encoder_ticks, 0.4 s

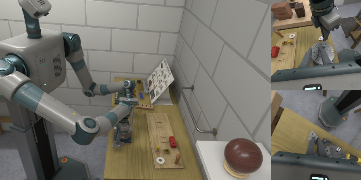R joints 67 1 -100 83 -107 85 -139, 492 78 66, -11 -12 -99, -70 71 -1, 12. L joints 3 17 6 115 59 -94 127, 511 204 125, 28 -65 -71, -92 -40 0, 35. Torso joints 917. Camera 843 -751 1043, -25 80 -54, 93 35 8
2805,2063,914,2989,829,3012,462,12,2082,2242,2121,3355,2717,979,3494,35,917

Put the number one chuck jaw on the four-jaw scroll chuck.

2834,2099,1025,3097,861,3072,913,0,2049,2308,2215,3362,2711,977,3523,35,917
